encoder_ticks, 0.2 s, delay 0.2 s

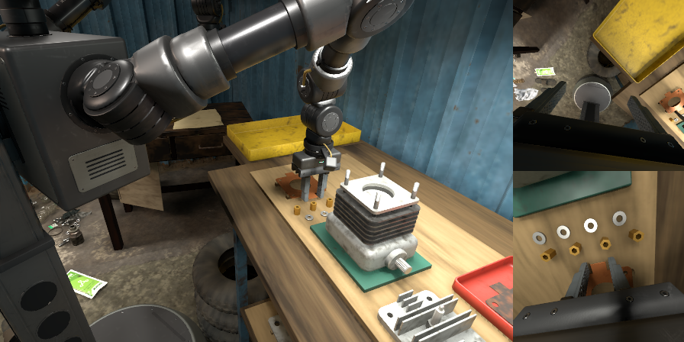R joints -51 135 19 119 -43 7 -89, 432 -410 870, 0 1 -100, -85 52 0, 35. L joints 127 0 -114 76 -77 42 163, 551 48 1102, 0 0 -100, 0 -100 0, 110. Torso joints 683. Camera -173 -690 1297, 70 53 -48, 61 -79 0
1473,3587,2270,3404,1560,2123,1041,35,3495,2048,752,2912,1170,2522,3899,110,683

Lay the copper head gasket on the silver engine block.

1484,3587,2269,3407,1556,2130,1042,0,3495,2048,753,2913,1170,2521,3900,110,683
